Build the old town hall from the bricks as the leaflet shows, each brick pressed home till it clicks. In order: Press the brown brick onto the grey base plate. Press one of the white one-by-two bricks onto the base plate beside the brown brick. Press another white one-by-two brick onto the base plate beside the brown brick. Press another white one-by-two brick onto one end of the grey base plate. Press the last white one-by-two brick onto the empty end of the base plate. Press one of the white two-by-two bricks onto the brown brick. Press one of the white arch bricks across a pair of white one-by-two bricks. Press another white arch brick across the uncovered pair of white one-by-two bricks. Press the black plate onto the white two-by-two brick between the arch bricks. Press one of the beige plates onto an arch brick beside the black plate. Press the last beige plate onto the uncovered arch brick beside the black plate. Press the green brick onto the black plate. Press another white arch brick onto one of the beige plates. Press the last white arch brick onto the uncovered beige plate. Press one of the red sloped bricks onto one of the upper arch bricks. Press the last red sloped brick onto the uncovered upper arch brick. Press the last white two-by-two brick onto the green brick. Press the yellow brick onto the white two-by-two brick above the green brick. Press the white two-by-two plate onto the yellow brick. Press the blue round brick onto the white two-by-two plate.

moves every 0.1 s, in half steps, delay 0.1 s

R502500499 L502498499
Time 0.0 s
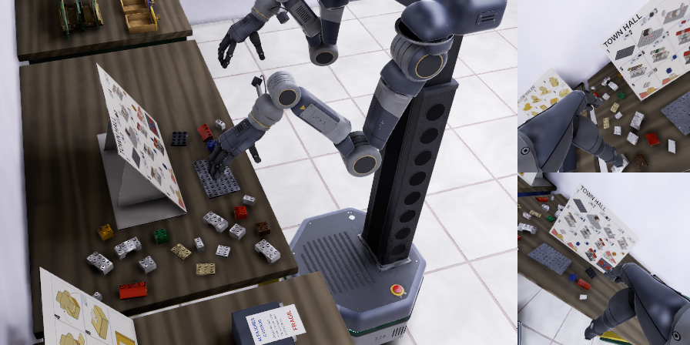C544 R495748630500600500406500467096t515488623i521606624m504606625r487607622l472604602e558758665 L491754523500600500594500533096t515512623i521394624m504394625r487393622l472396602e571757537

R502504499e498504501 L502504499
R503516501e500518500 L503518501e500518500
R503534501e503534497 L503534501e502534499
R502548499e512546485 L502546499e504542501
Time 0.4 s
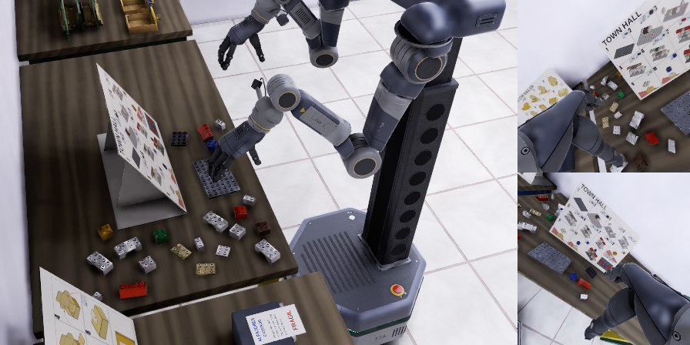C544 R495752630500600500406500467096t515488623i521606624m504606625r487607622l472604602e558762664 L492758523500600500594500533096t515512623i521394624m504394625r487393622l472396602e571760537

R502550499e517548477 L502550499e507544502
R504544501e512544485 L502544499e503542501
R504538501e499540503 L502536499e498540501
R503538501e497540503 L503536501e498540501
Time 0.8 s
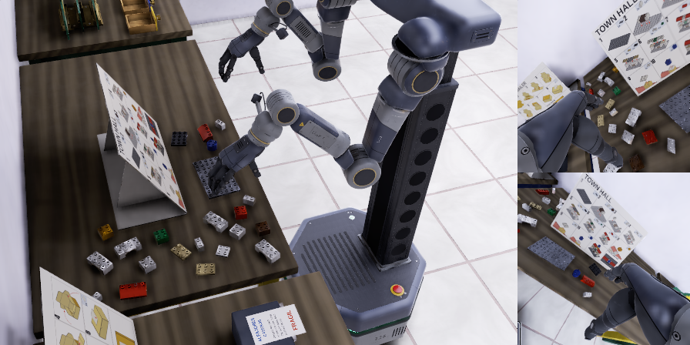C544 R495762630500600500406500467096t515488623i521606624m504606625r487607622l472604602e561772661 L492768523500600500594500533096t515512623i521394624m504394625r487393622l472396602e572770537

R502534499e490536514 L503534501e496538499
R502520499e477526532 L502520499e490532497
Re481510524 L502504499
hold
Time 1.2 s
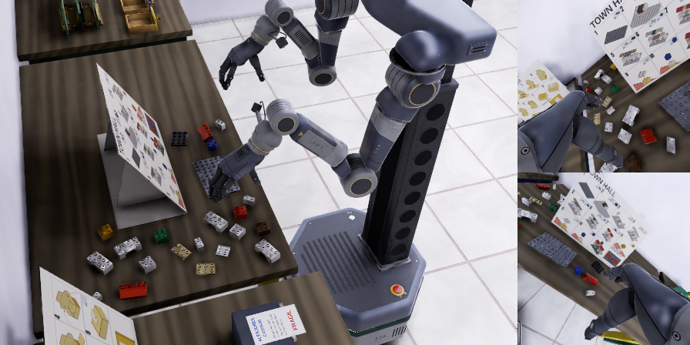C544 R495767630500600500406500467096t515488623i521606624m504606625r487607622l472604602e557777665 L492773523500600500594500533096t515512623i521394624m504394625r487393622l472396602e571776537

hold
hold
hold
Rm500499500
Ri498500500m500485500r500492501l500499501
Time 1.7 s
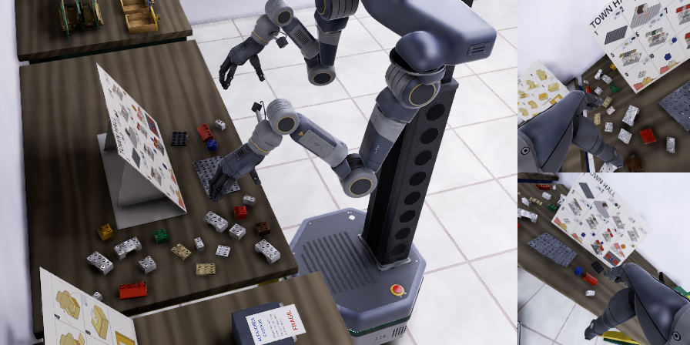C544 R495767630500600500406500467096t515488623i521606624m504606625r487607622l472604602e558777665 L492773523500600500594500533096t515512623i521394624m504394625r487393622l472396602e571776537

Ri496500500m500453485r500462496l502480507
Ri495500500m501444465r502437471l505448498
Rm502456453r502445450l507437472
Ri498500500m502481463r502471451l505457452
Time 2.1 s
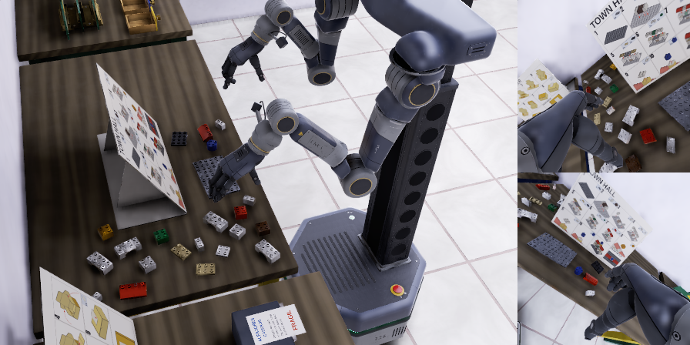C544 R495767630500600500406500467077t515488623i517605624m505554602r488554608l475568608e558777665 L492773523500600500594500533096t515512623i521394624m504394625r487393622l472396602e571776537

Rr501494471l503484462
Rl500501482
Rm500500498r501501497l500501495
Rl500501497 Lm500501500
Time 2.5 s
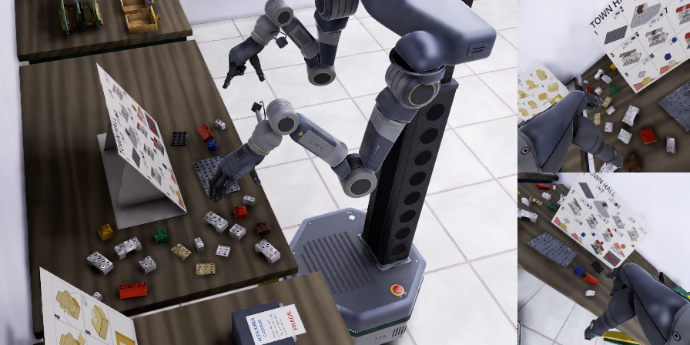C544 R495767630500600500406500467072t515488623i516605624m506544575r490540567l478539562e558777665 L492773523500600500594500533096t515512623i521394624m504394625r487393622l472396602e571776537

Rr500501499 Li498500500m500515500r500508501l500501501
Rl501500499 Li496500500m500547485r500538496l502520507
Li495500500m501556465r502563471l505552499
Rl500500499 Li496500500m502543453r502555450l507563472
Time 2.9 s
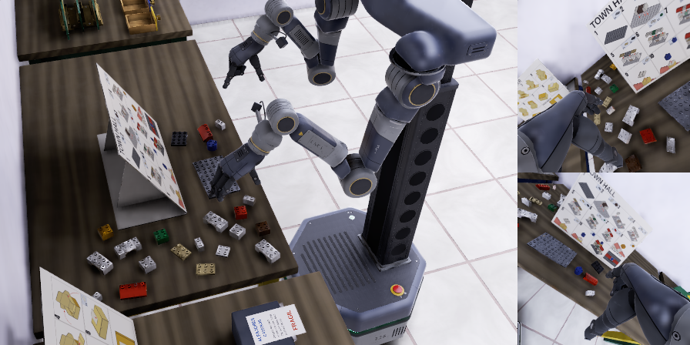C544 R495767630500600500406500467072t515488623i516605624m506544574r490541566l479539560e558777665 L492773523500600500594500533081t515512623i518394624m504438612r487432617l473418609e571776537

Lm502519463r502529451l505543452
Lr501506471
Ll500500481
Lr501499497
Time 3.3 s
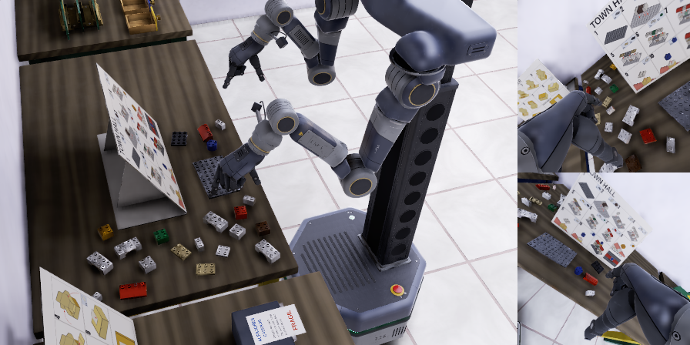C544 R495767630500600500406500467072t515488623i516605624m506544574r490541566l478539560e558777665 L492773523500600500594500533072t515512623i515395624m506456575r490460568l478461562e571776537

Rt500508501i499492501 L502500499t500492501i500513501m500500499l501500498
Rt500512501i499489501 L504504501t500488501i500517501r500500499
Rt500513501i500488501 L508508499t500487501i500515501
Rt500513500i500487500 L512512498t500487500i500513500l500500499
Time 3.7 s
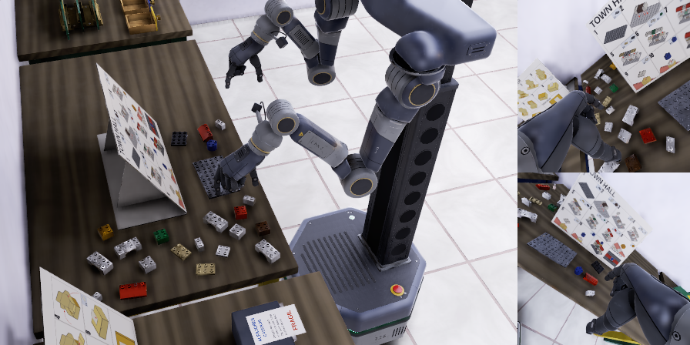C544 R495767630500600500406500467055t515499624i515595625m506544574r490541566l478539560e558777665 L492774523500600500594500533053t515501624i515410625m506456574r490460566l479461560e572776537

Rt500513500i500487500 L516520498t500487500i500507500
Rt500505500i500495500 L518526498t500489500i500505500
Rt501521499i502481499m500500498r500500498l501500498 L523532498t500495500i500502500
Rt500501500i500498500m500499500r500499500l501500500 L528538496500498500500i500503500
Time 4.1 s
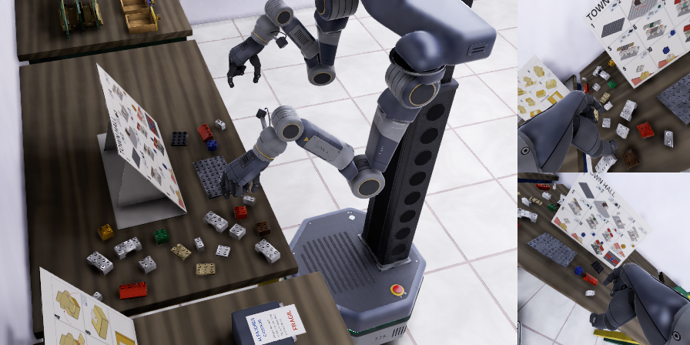C544 R495767630500600500406500467037t515511624i515582625m506544574r490541566l479539559e558777665 L496779523500600500594500533037t515489624i515418625m506456574r490460566l479461560e579778539

Rt501517498i501482498m500500499r500500499l500500499 L532544495t500492499i500511499m500500498r500499498l500500499
Rt499495500i499506500m500500501r500500501l500500501 L534550494t500498500i500503500m500500499r500499500l501500500
L533550497i500498500m500500501
L533546497501498502500r500500501l500500501
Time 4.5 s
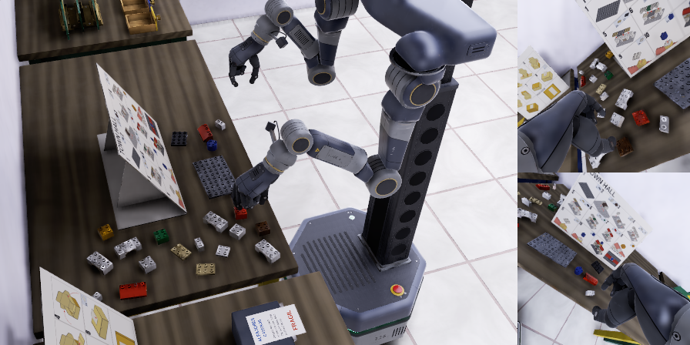C544 R495767630500600500406500467029t515517624i515577625m506544574r490540566l479539559e558777665 L503790522500600500594500534031t515485624i515423625m506456573r490459566l479461559e591780542

L528540496t500502500m500500501
L525534498
L520528497
L516524498
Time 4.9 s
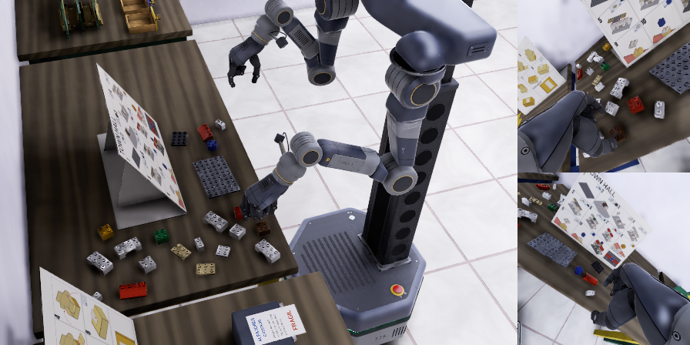C544 R495767630500600500406500467034t515513624i515580625m506544574r490540566l479539559e557777665 L508798521500600500594500535034t515487624i515420625m506456574r490460566l478461560e601780545

L513518500
L508510499
L506504498
hold
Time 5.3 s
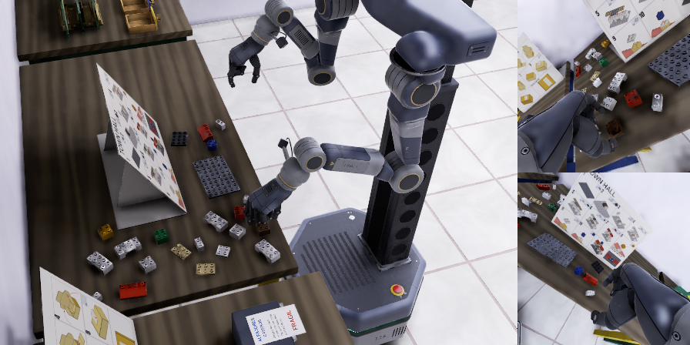C544 R495767630500600500406500467034t515513624i515580625m506544574r490540566l479539559e557777665 L510801521500600500594500535034t515487624i515420625m506456574r490460566l478461560e604780546

hold
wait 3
R504500501 L503498501
hold
hold
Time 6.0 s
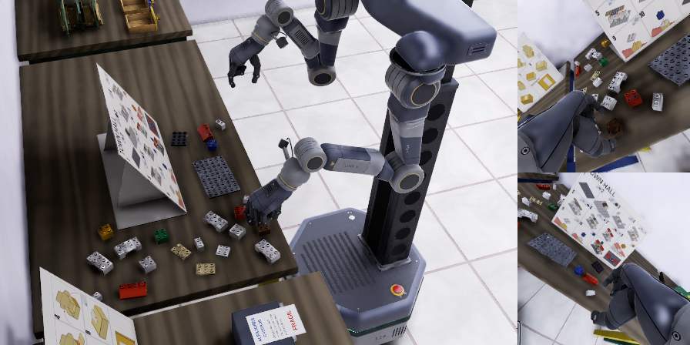C544 R495767630500600500406500467034t515513624i515580625m506544574r490540566l479539559e558777664 L510800521500600500594500535034t515487624i515420625m506456574r490460566l478461560e604780546

hold
L502510499t500494500i500505500
L502522499
L502528499
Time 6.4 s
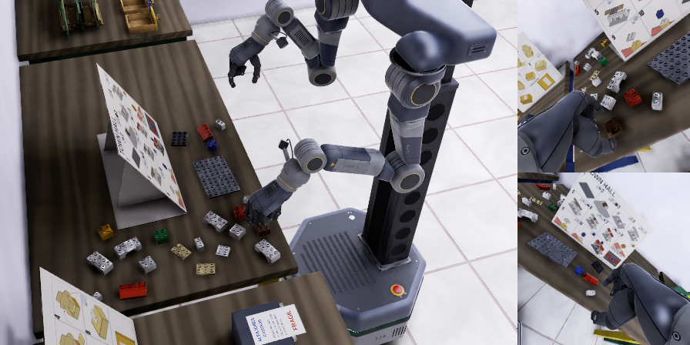C544 R495767630500600500406500467034t515513624i515580625m506544574r490540566l479539559e558777664 L510803521500600500594500535029t515484624i515423625m506456574r490460566l478461560e605780546

L502528499498498501500t500496500i500504500
L503522501t500497500i500504500
L503512501500500500500t500497500i500504500
Lt500496500i500504500
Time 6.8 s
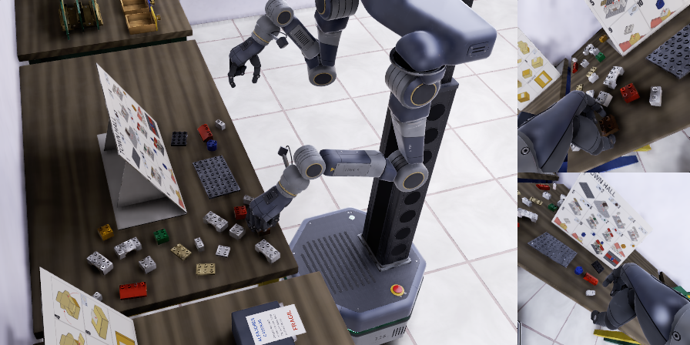C544 R495767630500600500406500467034t515513624i515580625m506544574r490540566l479539559e558777664 L510808521500600500594500535023t515480624i516427625m506457574r490460566l478461560e607780547

R502498499 Lt500496500i500504500
Lt500496500
Lt499496500i499504500
Lt499496500i499504500
Lt500499500i500501500
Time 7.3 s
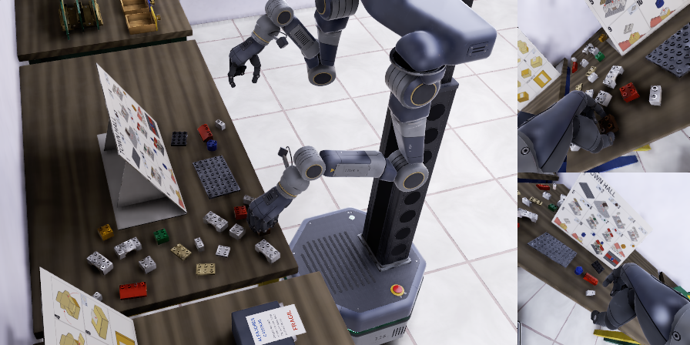C544 R495767630500600500406500467034t515513624i515580625m506544574r490540566l479539559e558777665 L510808521500600500594500535016t515475625i515431626m506457574r490460566l478461560e607780547

Lt501493498i501507498m500500499r500500499l501500499
Lt502486496i502514496m500500497r500500497l501500497
Lt502482495i503517495
L500490500m500500497r500500497l501500497
L501478502t501483495i502517495m500500497r500500497l501500497
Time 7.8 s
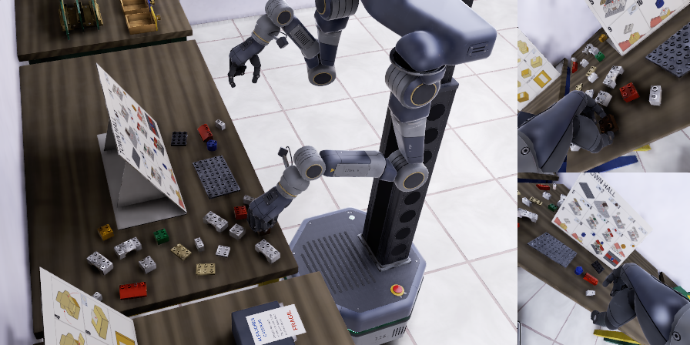C544 R495767630500600500406500467034t515513624i515580625m506544574r490540566l479539559e558777665 L510807521500600500594500535014t515473624i516432625m506457571r490460563l479461557e606780547

L495458510m500500497
L485446524m500500497r500500497l500500498
L468452552m500500497r500500497l500500498
L450464580500498500500
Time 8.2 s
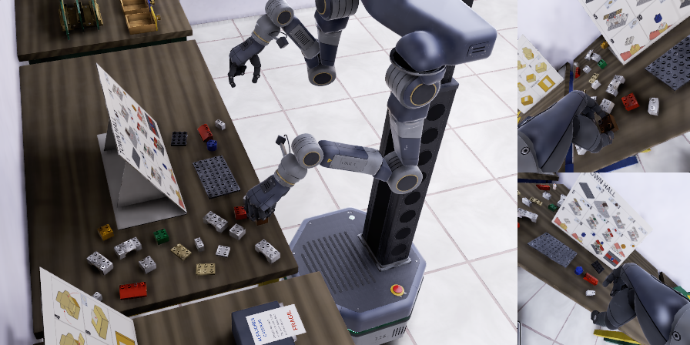C544 R495767630500600500406500467034t515513624i515580625m506544574r490540566l479539559e558777665 L506797527500600500594500535014t515473624i515432625m506456567r490460560l479461554e600780544

L439482596m500500497r500499497l500499498
L435496602
L434506605
L435508604500498500500i503518495m500499498r499499499l500499499
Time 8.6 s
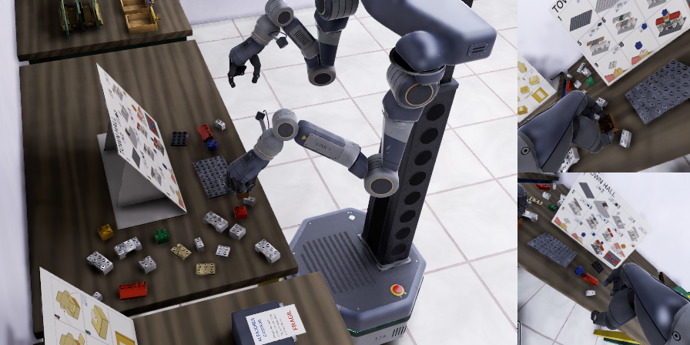C544 R495767630500600500406500467034t515513624i515580625m506544574r490540566l479539559e558777665 L491796549500600499593500536014t515473624i515432625m506456565r490459557l479460552e584779542

L436510600
L440512594
L451516577m500499499r500498499l500499499
L465522557501498502500
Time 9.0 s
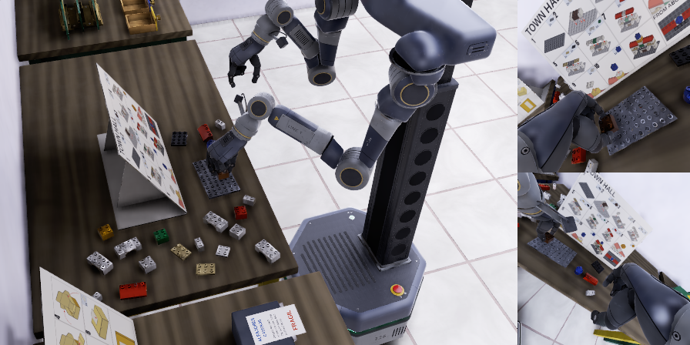C544 R495767630500600500406500467034t515513624i515580625m506544574r490540566l479539559e558777665 L478799569501600499593500537015t515473624i515432625m506455563r490458556l478459551e568775545

L481524530
L495520510
L502512499
L504504499
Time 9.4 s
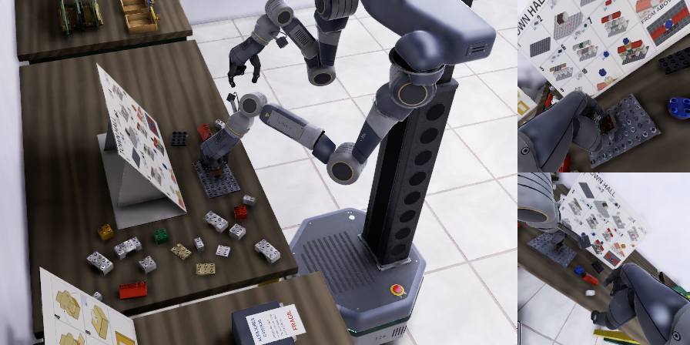C544 R495767630500600500406500467034t515513624i515580625m506544574r490540566l479539559e558777665 L475803573500600499592500538015t515473624i516432625m506455563r490457556l478458551e566774547

hold
hold
L502502499501500502500
L504504499
L503504497499500503500
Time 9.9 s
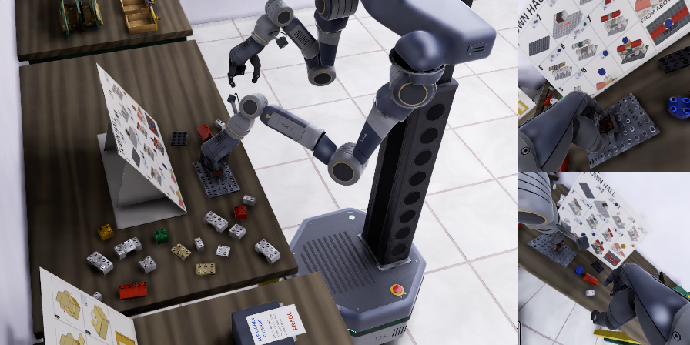C544 R495767630500600500406500467034t515513624i515580625m506544574r490540566l479539559e558777665 L475804573499600499593501538015t515473624i516432625m506455563r490457556l478458551e567775547

L501504497
L502506499
L502506499
L502504499
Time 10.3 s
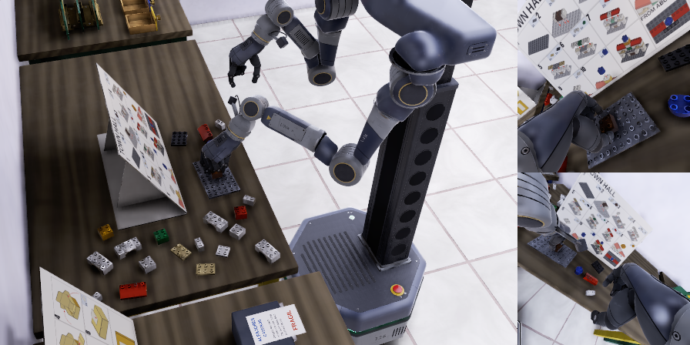C544 R495767630500600500406500467034t515513624i515580625m506544574r490540566l479539559e558777665 L475806573499600499592502538015t515473624i516433625m506455563r490457556l478458551e568775547

hold
hold
L502504499t503480494i503520493
L502508499t503479494i503521493
L502512499
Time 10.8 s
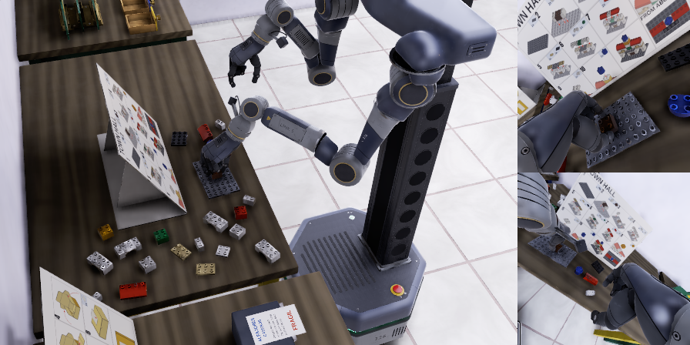C544 R495767630500600500406500467034t515513624i515580625m506544574r490540566l479539559e558777665 L475806573498600499592502538015t515473624i516433625m506455563r490457556l478458551e568775546

L504516499
L504518499
L504518499
hold
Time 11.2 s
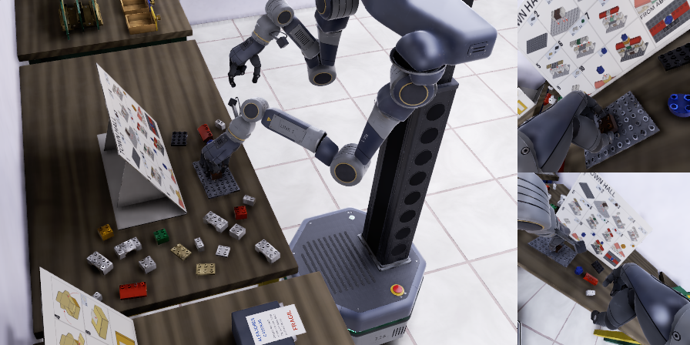C544 R495767630500600500406500467034t515513624i515580625m506544574r490540566l479539559e558777665 L475807573498600499592503538015t515473624i516433625m506455563r490457556l478458551e568775546

L504516499
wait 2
L506512498t502484496i502516496
R500500500 L504508499t501494499i501505499
R498502501500506500500 L504504499t500501500i500499500
R496506499500512500500 L506500498t500502500i500498500
